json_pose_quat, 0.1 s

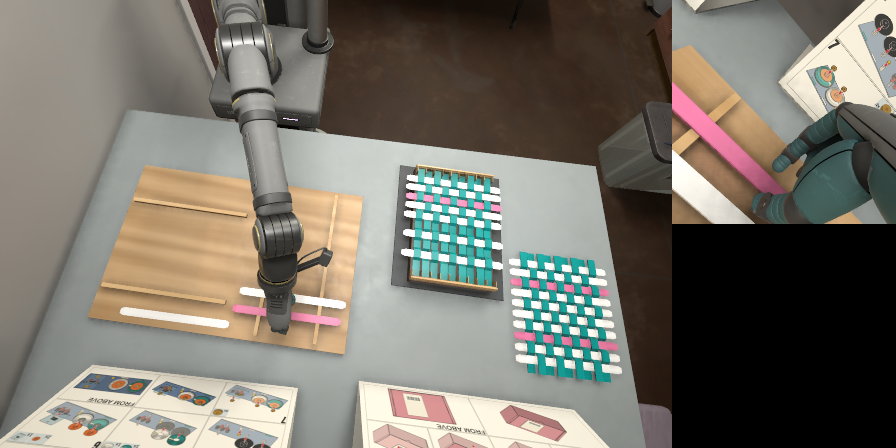R 685 186 31, 0 0 -100, 100 -3 0, 12, tips 13 22 104, 13 57 105, 6 37 62. Base. Camera 717 257 690, -33 1 -94, -10 99 5
{"arm": {"position": [0.685, 0.186, 0.031], "rotation": [0.000, -0.718, -0.696, 0.000], "gripper": 0.012, "thumb": [0.013, 0.022, 0.104], "index": [0.013, 0.057, 0.105], "middle": [0.006, 0.037, 0.062]}, "base": [0.000, 0.000, 0.000]}

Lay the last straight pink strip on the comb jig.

{"arm": {"position": [0.685, 0.187, 0.025], "thumb": [0.012, 0.021, 0.104]}}
